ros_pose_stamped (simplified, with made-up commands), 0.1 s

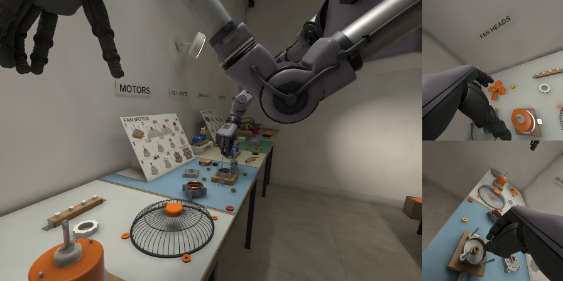R 295 -410 127, 3 5 -100, 57 82 5, 4, tips 15 38 125, 21 57 126, 5 57 125, -11 40 66, -27 38 59. L 602 157 395, 0 0 -100, -100 0 0, 96, tips 15 12 123, 26 -105 124, 5 -106 125, -16 -106 122, -40 -102 103. Base. Camera 422 463 360, -6 -98 -20, -100 5 5
right_pose: {position: {x: 0.2949, y: -0.4103, z: 0.1269}, orientation: {x: 0.297, y: 0.955, z: 0.026, w: 0.007}}
right_gripper: {position: 0.0043}
right_thumb: {thumb_x: 0.0150, thumb_y: 0.0376, thumb_z: 0.1246}
right_index: {index_x: 0.0213, index_y: 0.0569, index_z: 0.1256}
right_middle: {middle_x: 0.0050, middle_y: 0.0569, middle_z: 0.1255}
right_ring: {ring_x: -0.0113, ring_y: 0.0398, ring_z: 0.0658}
right_little: {little_x: -0.0271, little_y: 0.0377, little_z: 0.0592}
left_pose: {position: {x: 0.6024, y: 0.1573, z: 0.3948}, orientation: {x: 0.707, y: -0.707, z: 0.000, w: 0.000}}
left_gripper: {position: 0.0960}
left_thumb: {thumb_x: 0.0150, thumb_y: 0.0120, thumb_z: 0.1231}
left_index: {index_x: 0.0259, index_y: -0.1054, index_z: 0.1244}
left_middle: {middle_x: 0.0050, middle_y: -0.1062, middle_z: 0.1253}
left_ring: {ring_x: -0.0161, ring_y: -0.1064, ring_z: 0.1217}
left_little: {little_x: -0.0397, little_y: -0.1020, little_z: 0.1032}
base: {forward: 0.0000, left: 0.0000, turn_left: 0.000}

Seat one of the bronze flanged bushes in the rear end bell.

right_pose: {position: {x: 0.2927, y: -0.4107, z: 0.1189}, orientation: {x: 0.297, y: 0.955, z: 0.026, w: 0.006}}
right_gripper: {position: 0.0045}
right_thumb: {thumb_x: 0.0151, thumb_y: 0.0384, thumb_z: 0.1244}
right_index: {index_x: 0.0210, index_y: 0.0577, index_z: 0.1254}
right_middle: {middle_x: 0.0050, middle_y: 0.0572, middle_z: 0.1258}
right_ring: {ring_x: -0.0113, ring_y: 0.0398, ring_z: 0.0659}
right_little: {little_x: -0.0271, little_y: 0.0377, little_z: 0.0593}
left_pose: {position: {x: 0.6024, y: 0.1572, z: 0.3942}, orientation: {x: 0.707, y: -0.707, z: 0.000, w: 0.000}}
